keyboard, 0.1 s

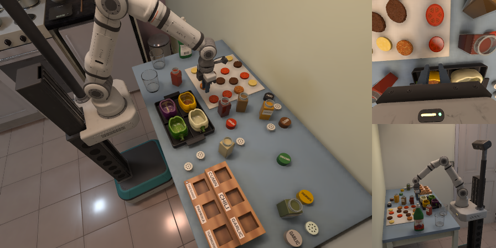R 55 679 677, -1 100 0, 39 0 -92, 23. Base. Camera 787, -6 83 56, 100 7 0

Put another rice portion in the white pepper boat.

> d23 f1 w7 z40
